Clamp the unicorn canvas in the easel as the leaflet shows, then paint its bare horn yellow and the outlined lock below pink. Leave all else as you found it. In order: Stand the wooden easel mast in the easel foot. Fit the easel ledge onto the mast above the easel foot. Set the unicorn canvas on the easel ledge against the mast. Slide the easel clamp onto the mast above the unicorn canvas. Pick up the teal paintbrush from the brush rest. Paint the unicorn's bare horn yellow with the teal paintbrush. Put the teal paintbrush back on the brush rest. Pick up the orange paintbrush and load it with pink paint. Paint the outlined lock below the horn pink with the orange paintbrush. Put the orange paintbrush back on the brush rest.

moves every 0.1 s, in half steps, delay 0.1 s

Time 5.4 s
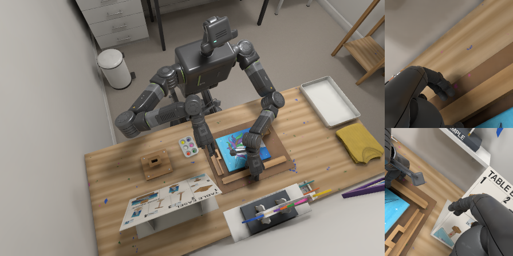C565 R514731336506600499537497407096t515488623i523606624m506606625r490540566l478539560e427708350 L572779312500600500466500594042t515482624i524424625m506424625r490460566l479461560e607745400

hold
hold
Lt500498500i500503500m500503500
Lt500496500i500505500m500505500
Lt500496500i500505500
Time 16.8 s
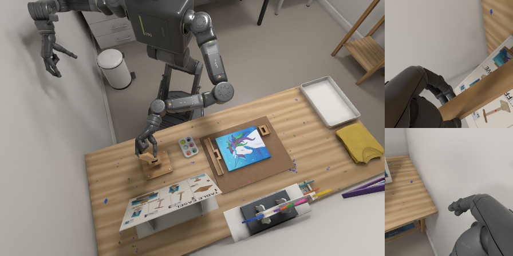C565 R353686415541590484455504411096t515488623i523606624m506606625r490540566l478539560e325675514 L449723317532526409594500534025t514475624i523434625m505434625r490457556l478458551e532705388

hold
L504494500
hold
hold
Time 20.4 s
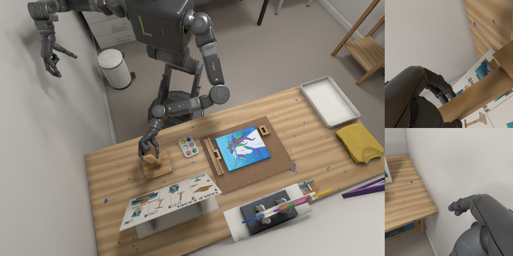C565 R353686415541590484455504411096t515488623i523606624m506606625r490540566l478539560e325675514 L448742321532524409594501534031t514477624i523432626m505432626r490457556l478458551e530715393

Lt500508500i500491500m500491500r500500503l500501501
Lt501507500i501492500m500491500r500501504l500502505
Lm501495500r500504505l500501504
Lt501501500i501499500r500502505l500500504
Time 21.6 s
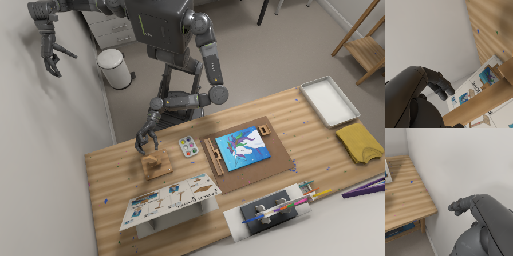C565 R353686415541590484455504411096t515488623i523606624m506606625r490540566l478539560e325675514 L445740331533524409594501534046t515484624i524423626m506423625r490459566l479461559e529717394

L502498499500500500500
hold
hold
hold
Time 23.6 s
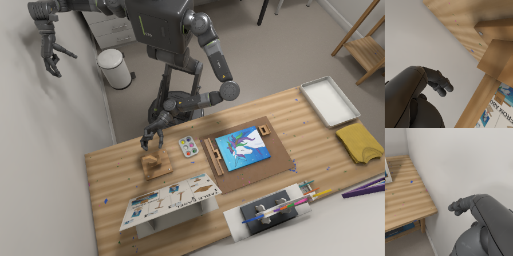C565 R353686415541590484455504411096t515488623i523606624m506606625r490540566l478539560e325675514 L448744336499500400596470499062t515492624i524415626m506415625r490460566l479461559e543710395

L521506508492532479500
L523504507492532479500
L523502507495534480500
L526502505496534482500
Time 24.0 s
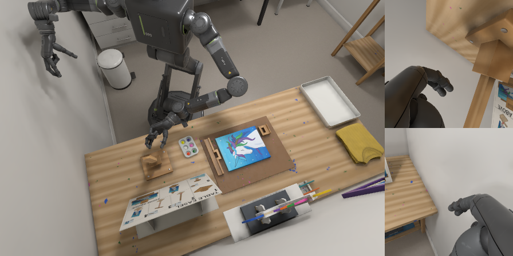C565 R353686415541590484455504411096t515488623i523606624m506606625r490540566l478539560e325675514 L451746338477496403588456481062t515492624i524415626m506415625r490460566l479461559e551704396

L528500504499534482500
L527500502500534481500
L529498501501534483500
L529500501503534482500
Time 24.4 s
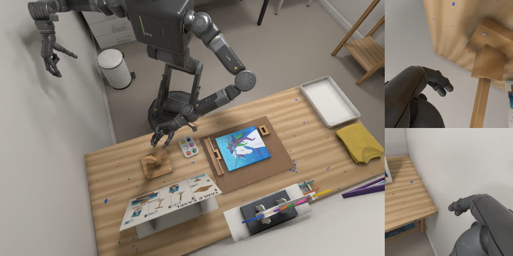C565 R354686415540590484455504411096t515488623i523606624m506606625r490540566l478539560e325675514 L456746340453499412574445461062t515492624i524415626m506415625r490460566l479461559e559698399

L532502502505532481500
L531496497505532481500e516488511
L532498499506532480500e511488507
L534498498508530479500e507482500
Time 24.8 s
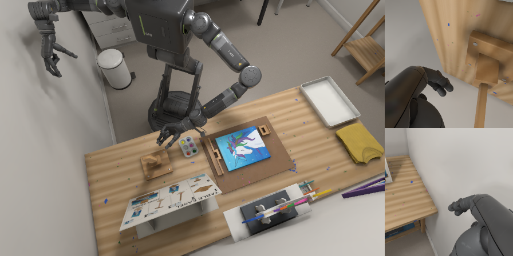C565 R354686415540590484455504411096t515488623i523606624m506606625r490540566l478539560e325675514 L461746340435509424556438445062t515492624i524415626m506415625r490460566l479461559e564694402

L536496497509530476500e503478493
L537496496511530475500
L537496496512528474500
L539496495511526472500
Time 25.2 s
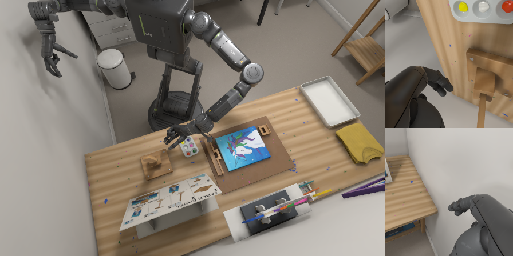C565 R354686415540590484455504411096t515488623i523606624m506606625r490540566l478539560e325675514 L468747340424526441532435431062t515492624i524415626m506415625r490460566l479461559e565691401

L537496496510524470500
L540498497509522469500
L540498497511522468500
L540498497510520466500
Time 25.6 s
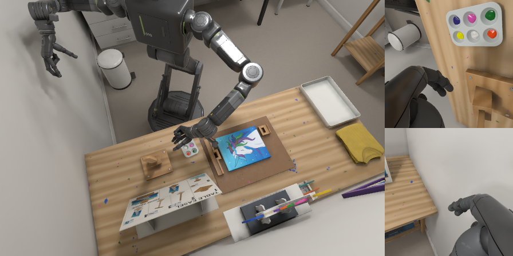C565 R354686415540590484455504411096t515488623i523606624m506606625r490540566l478539560e325675514 L476747340422546456506436423062t515492624i524415626m506415625r490460566l479461559e562687398

L539498495507518465500
L539500495505516466500
L542502496504516465500
L542504496503516463500
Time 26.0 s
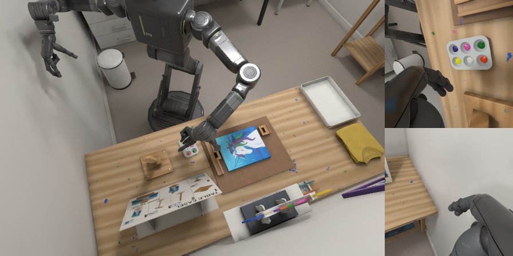C565 R354686415540590484455504411096t515488623i523606624m506606625r490540566l478539560e325675514 L485748339431565469481442421062t515492624i524415626m506415625r490460566l479461559e558684394

L540504497500516462500
L538504498499514463500
L538506498496514463500
L540506497494512464500
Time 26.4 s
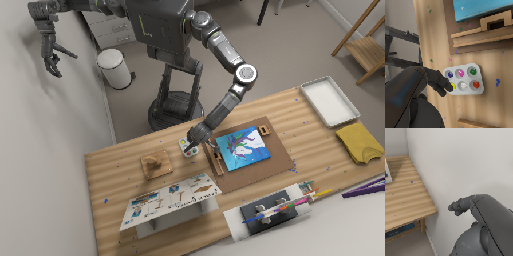C565 R354686415540590484455504411096t515488623i523606624m506606625r490540566l478539560e325675514 L494750339447581476458450424062t515492624i524415626m506415625r490460566l479461559e554681391

L538510498494512464500
L539512499493514465500
L538512500490514464500
L538512500490514464500e489490493
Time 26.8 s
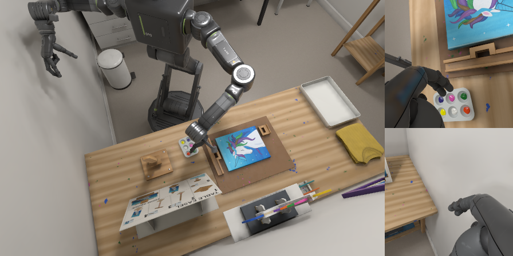C565 R354686415540590484455504411096t515488623i523606624m506606625r490540566l478539560e325675514 L503753338467591476440460431062t515492624i524415626m506415625r490460566l479461559e551680389

L537516503490514464500
L537518503489516467500
L537520503486516466500
L539520502486516466500
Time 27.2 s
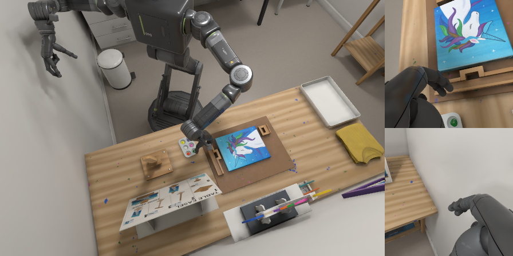C565 R354686415540590484455504411096t515488623i523606624m506606625r490540566l478539560e325675514 L511756338487595471424471441062t515492624i524415626m506415625r490460566l479461559e549679387

L538522505485516467500
L538524505486518469500
L538526505484518470500
L539528507484518470500
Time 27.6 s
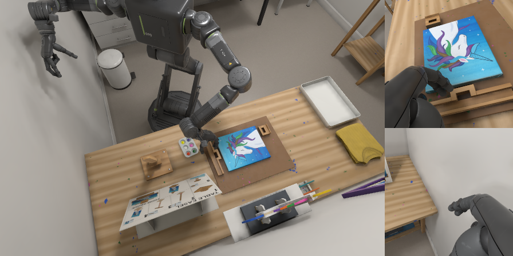C565 R354686415540590484455504411096t515488623i523606624m506606625r490540566l478539560e325675514 L519761339504592462413485453062t515492624i524415626m506415625r490460566l479461559e549680387

L539530507484520470500
L536530506485520472500
L524520504490512483500
L509506504496504493500
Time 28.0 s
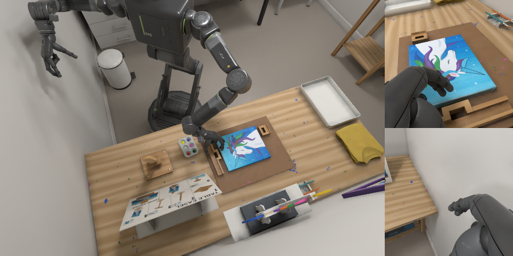C565 R354686415540590484455504411096t515488623i523606624m506606625r490540566l478539560e325675514 L527767339516586451406499467062t515492624i524415626m506415625r490460566l479461559e548683387

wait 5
L500498500
hold
hold
L499520498
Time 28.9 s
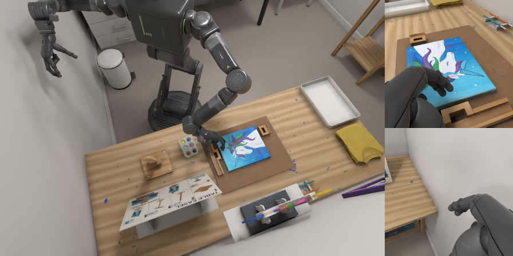C565 R354686415540590484455504411096t515488623i523606624m506606625r490540566l478539560e325675514 L528767339517585450406500467062t515492624i524415626m506415625r490460566l479461559e548684388

L498538497
L497542499499502498500
L497526499
L493514500
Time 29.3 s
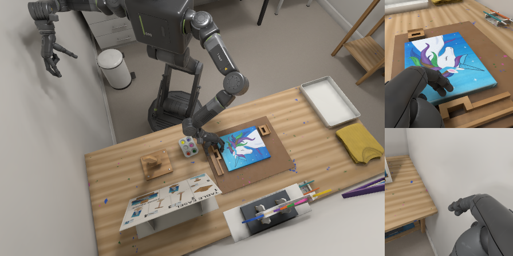C565 R354686415540590484455504411096t515488623i523606624m506606625r490540566l478539560e325675514 L527773339517585450406500467062t515492624i524415626m506415625r490460566l479461559e545687387

L488502496
L482498494
L482498494
L495500499
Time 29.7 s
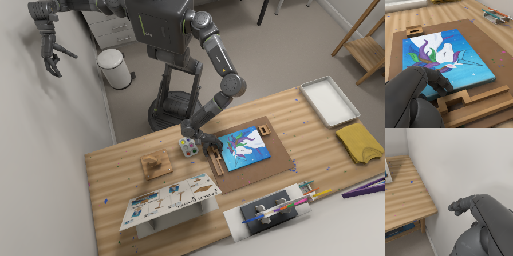C565 R354686415540590484455504411096t515488623i523606624m506606625r490540566l478539560e325675514 L525775338517585450405500468063t515492624i524415626m507414625r490460566l479461559e543689386

L507500503
L509498504
hold
hold
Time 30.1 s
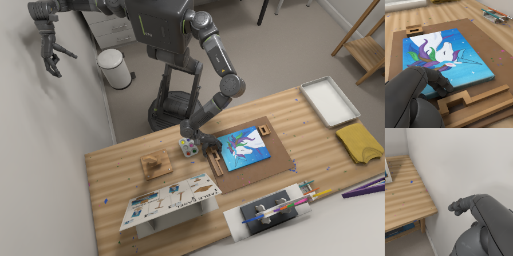C565 R353686415540590484455504411096t515488623i523606624m506606625r490540566l478539560e325675514 L524775338517585450405500468063t515492624i524415626m507414625r490460566l479461559e542689386

hold
L500508500500496500500
L502516499501494502500
L502522499501494502500
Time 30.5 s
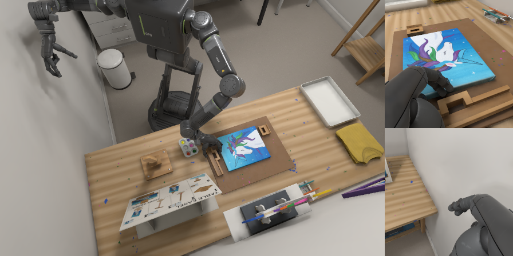C565 R354686415540590484455504411096t515488623i523606624m506606625r490540566l478539560e325675514 L524776338518585450406500466063t515492624i524415626m506414625r490460566l479461559e542689386

L502520499500494500500
hold
Lm499497500
L504506502
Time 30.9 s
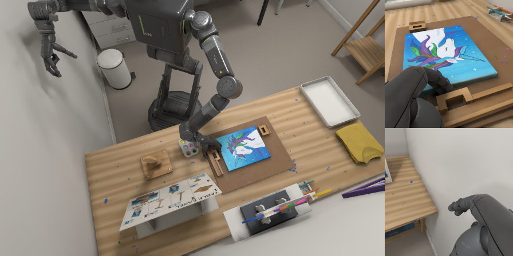C565 R353686415541590484455504411096t515488623i523606624m506606625r490540566l478539560e325675514 L524779338520585451407501463062t515492624i524415626m508416625r490460566l479461559e539691385

Lt500494500i500504499m499504500
L505506504499500503500i500504500
Lt500494500i500505500m499504501
Lt500496500i500505500m498504500
Lt500496500i500505500m498505500
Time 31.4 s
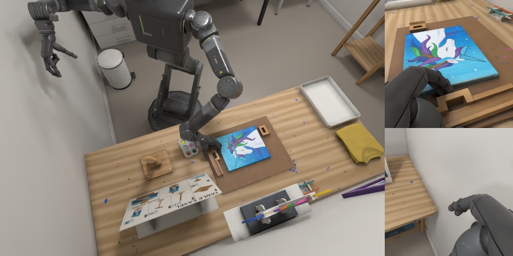C565 R353686415541590484455504411096t515488623i523606624m506606625r490540566l478539560e325675514 L525779338520585451407501463053t515487624i524419625m508419625r490460566l479461559e540691385

Lt500501500i500501500
L500506500i500499500
Lm498505500
hold
Lt500491500i500505500m499502500
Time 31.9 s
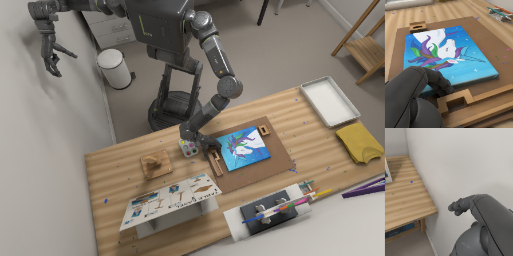C565 R353686415541590484455504411096t515488623i523606624m506606625r490540566l478539560e325675514 L525779338520585451407501463051t515487624i524420625m507422625r490460566l479461559e540691385

Lt501473495i499513498m500508498r500500497l500500498
Lt503459488i498519496m500515495
Lt503458486i498520495m499519494r500500497l501500497
Lt504457485i498522494m499521493r500500497
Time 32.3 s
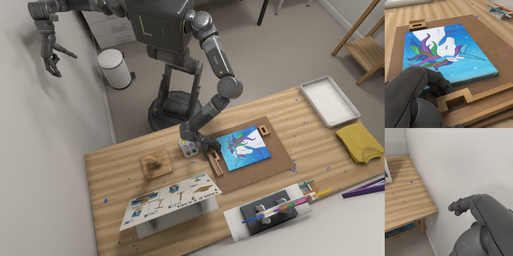C565 R353686415540590484455504411096t515488623i523606624m506606625r490540566l478539560e325675514 L524779338519585451407500463046t515484624i524423625m507423625r490459564l479461558e540692385

Li498522495l501499498
Lr500500497l500500498
Ll500500498
L503494501r500500497l500500498
L504468502501502502500e516474500
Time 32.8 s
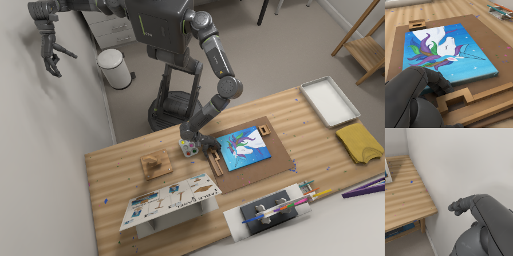C565 R353686415540590484455504411096t515488623i523606624m506606625r490540566l478539560e325675514 L525779338519585451407500463045t515483624i524423625m507423625r491460560l479461554e540692385

L508436505501506502500r499499498l500499498
L510410508499516503500
L514400512499524505500
L514392512500530507500r500499499l500499499
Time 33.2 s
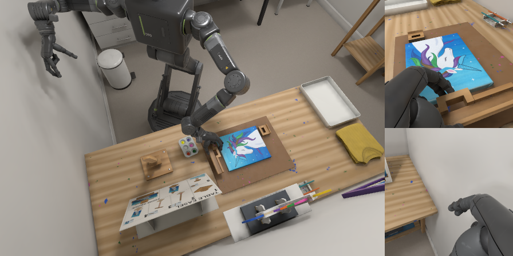C565 R353686415541590484455504411096t515488623i523606624m506606625r490540566l478539560e325675514 L526766339514585450404498470045t515483624i524423625m507423625r490459557l479460552e546684387

L511390507501532509500
L503388498501534509500
L495388489501536509500t503458485r500499499
L486388481501536509500
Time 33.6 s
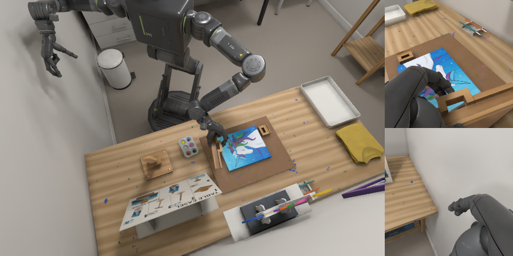C565 R354686415540590484455504411096t515488623i523606624m506606625r490540566l478539560e325675514 L527744340497586449401492493045t515483624i524423625m507423625r490458557l478459551e562673396

L480392475501534509500
L474394469502532508500e518470522
L468394466501532506500e510470513
L462396460501530506500e498468501
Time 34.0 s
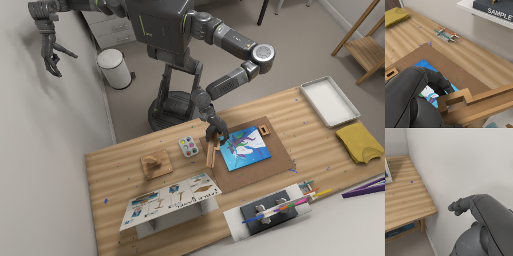C565 R354686415540590484455504411096t515488623i523606624m506606625r490540566l478539560e325675514 L522722334480586453402486517045t514483624i524423625m507423625r490458556l478459551e570667404

L459402459501530506500
L452404456501532506500
L447408455501532506500
L443412453501532506500
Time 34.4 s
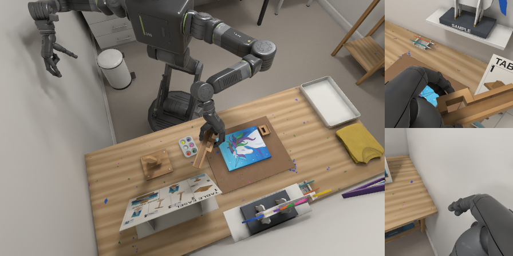C565 R354686415540590484455504411096t515488623i523606624m506606625r490540566l478539560e325675514 L512703326467585460409482537045t514483624i524423625m507423625r490458556l478459551e569661403

L440414452503532505500
L434420453503532505500
L430424454500534504500
L423432453500534504500
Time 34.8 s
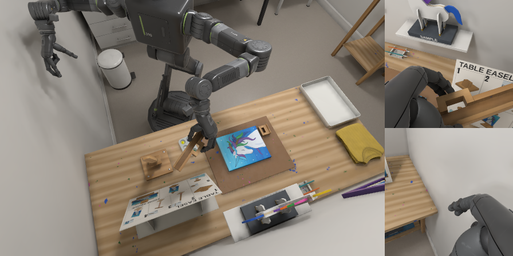C565 R354686415540590484455504411096t515488623i523606624m506606625r490540566l478539560e325675514 L499686317455585471420477556045t514483624i524423625m507423625r490458556l478459551e561655397

L420438453500536504500t506458485
L414450459500536504500
L412460462500538504500
L407476470500538504500e429484471
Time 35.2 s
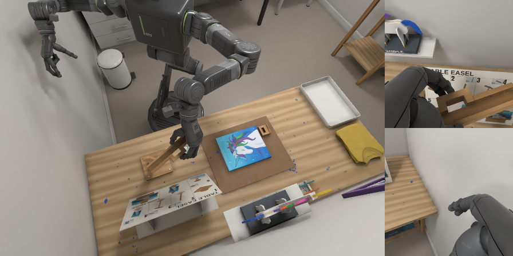C565 R354686415540590484455504411096t515488623i523606624m506606625r490540566l478539560e325675514 L482675308447583484438475574045t515483624i524423625m507423625r490458556l478459551e548650389

L407488474500538504500
L407506486499538503500
L413518495499536503500
L445516498499524503500
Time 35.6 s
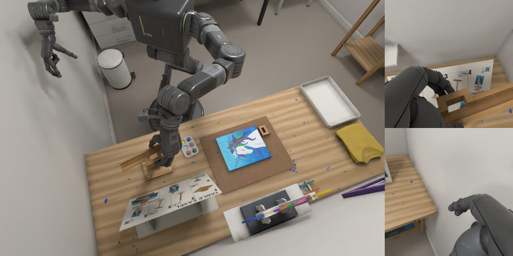C565 R353686415540590484455504411096t515488623i523606624m506606625r490540566l478539560e325675514 L462674304443582500461473588045t515483624i524423625m507423625r490458556l478459551e533648384

L479504501
hold
hold
hold
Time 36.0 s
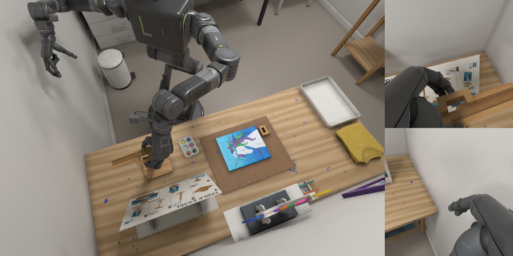C565 R353686415540590484455504411096t515488623i523606624m506606625r490540566l478539560e325675514 L457675304443582504468472591045t515483624i524423625m507423625r490458556l478459551e529650382

L503498501
L503502501498500501500
L502514508499504503500
L504526514499506503500
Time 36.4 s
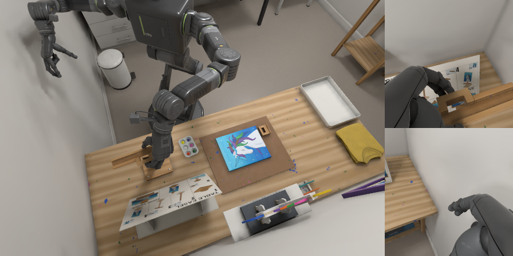C565 R353686415541590484455504411096t515488623i523606624m506606625r490540566l478539560e325675514 L457676304442582504468473591045t515483624i524423625m507423625r490458556l478459551e529650382

L504530514501504502500
L502526511501502502500
L501524509
L498526508
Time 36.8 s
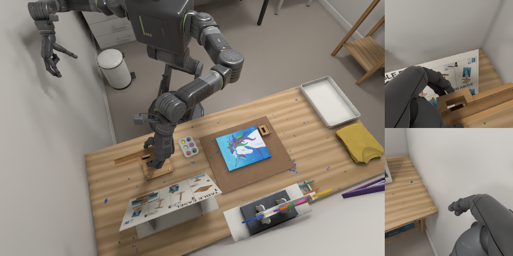C565 R354686415540590484455504411096t515488623i523606624m506606625r490540566l478539560e325675514 L457682306441581506471472591045t515483624i524423625m507423625r490458556l478459551e532653382

L497532511t503458485
L497540514
L497556518
L496568521
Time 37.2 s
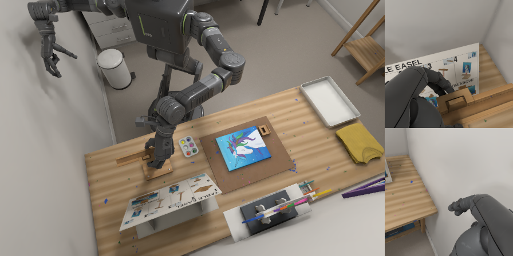C565 R353686415541590484455504411096t515488623i523606624m506606625r490540566l478539560e325675514 L456690308441581506471472591045t514483624i524423625m507423625r490458556l478459551e534656382

L496582524
L494586525
L492590526
L492590526e507528500
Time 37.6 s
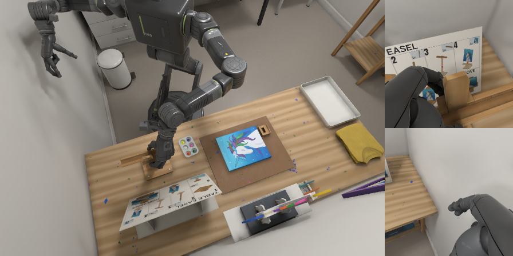C565 R353686415540590484455504411096t515488623i523606624m506606625r490540566l478539560e325675514 L455707312441581506471472591045t514483624i524423625m507423625r490458556l478459551e538662382

L494588525
L495588526
L495588526
L494586525
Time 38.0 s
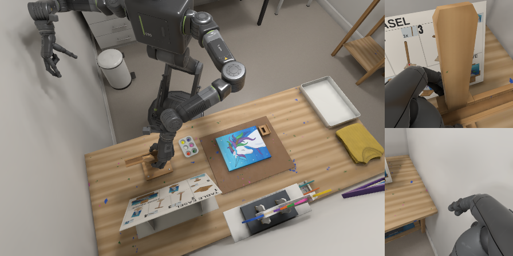C565 R353686415541590484455504411096t515488623i523606624m506606625r490540566l478539560e325675514 L453726317441581506471472591045t514483624i524423625m507423625r490458556l478459551e539669382

L492588526
L492588526
L495588526
L494586525
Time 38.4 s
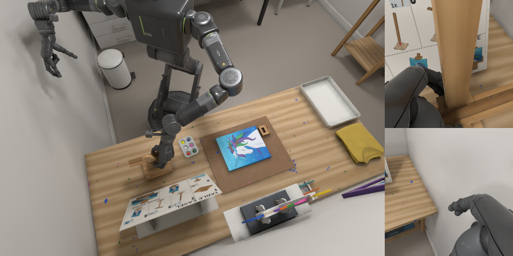C565 R353686415540590484455504411096t515488623i523606624m506606625r490540566l478539560e325675514 L451744322441581506471472591045t514483624i524423625m507423625r490458556l478459551e538677382

L495572522e488530500
L495558519t506458485i497523494
L498542515
L498536513
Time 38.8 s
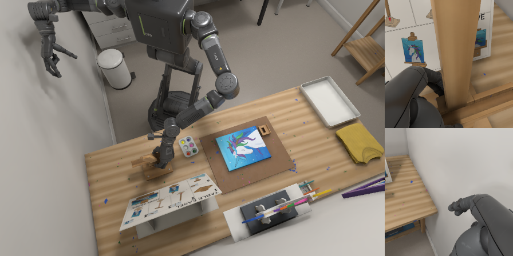C565 R353686415540590484455504411096t515488623i523606624m506606625r490540566l478539560e325675514 L450758326441581506471472591045t514483624i523423625m506423625r490458556l478459551e536684382

L500520507
hold
L500502504502500499500
hold
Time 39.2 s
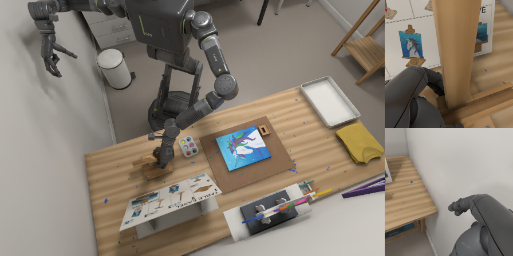C565 R353686415540590484455504411096t515488623i523606624m506606625r490540566l478539560e325675514 L450762326441581506471473592045t515483624i522423625m506423624r490458556l478459551e535686382

hold
L501498502500500500500
hold
Lt503458485i499523495m500521494
